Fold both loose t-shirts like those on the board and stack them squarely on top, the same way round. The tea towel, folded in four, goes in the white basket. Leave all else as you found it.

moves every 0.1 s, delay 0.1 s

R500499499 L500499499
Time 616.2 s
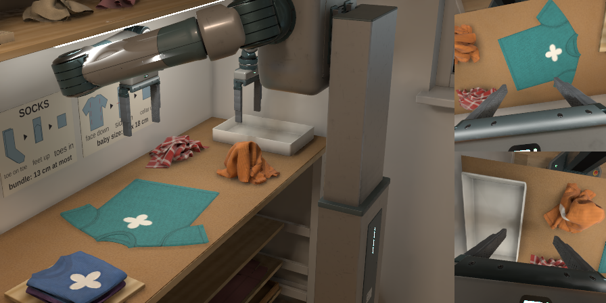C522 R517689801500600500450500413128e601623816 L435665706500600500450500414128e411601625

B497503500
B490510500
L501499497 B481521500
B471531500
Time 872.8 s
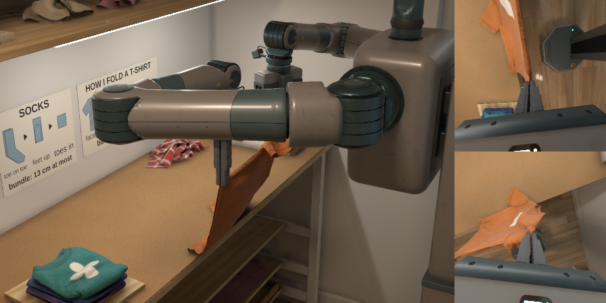C522 R533654675499600500585500553004e588604737 L496664611500600500586500450003e449596540

R507456495e498460501 L507456495e500480500
R507457495e499464500 L507457496e501470499
R507459495e501462499 L507459495e502469498
R506460496e502463498 L506461496
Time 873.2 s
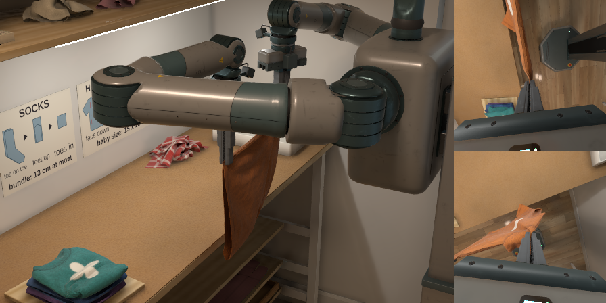C522 R535641674499600500585500553004e588593737 L498651610500600500586500450003e449589540

R506463496 L506464496
R505468496 L505469496
R504473497 L504474497
R503483497 L503483497
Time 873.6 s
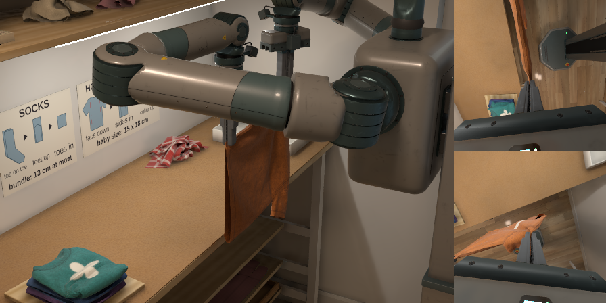C522 R537628672499600500585500553004e589581736 L500638609500600500586500450003e451577540

R502491498
hold
hold
hold
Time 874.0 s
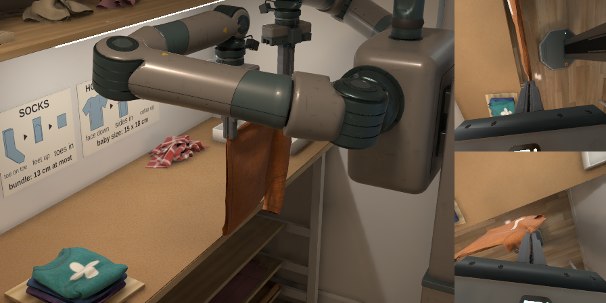C522 R537626672500600500585500553004e588579736 L500636608500600500586500450003e451576540

hold
L501499499
hold
hold
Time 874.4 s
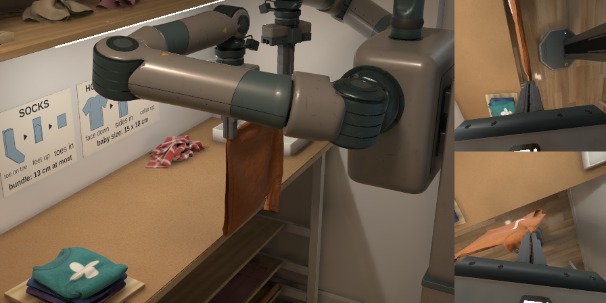C522 R537626672500600500585500553004e588579736 L500636608500600500586500450003e451576540

hold
R499508500 L499508500
R497517501 L498517501
R496527502 L497527501
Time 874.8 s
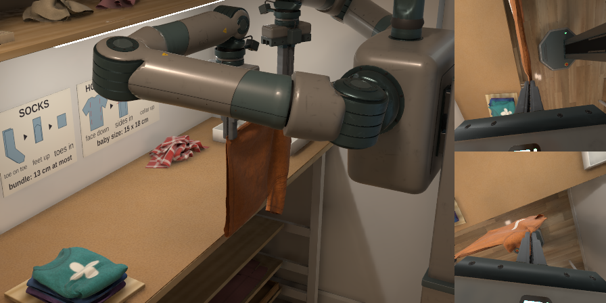C522 R537628672500600500585500553004e588581736 L500638609500600500586500450003e451577540

R495532503 L496532501
R494537503 L495536502
R493540503 L494539502501500500500
R493544504 L494543503
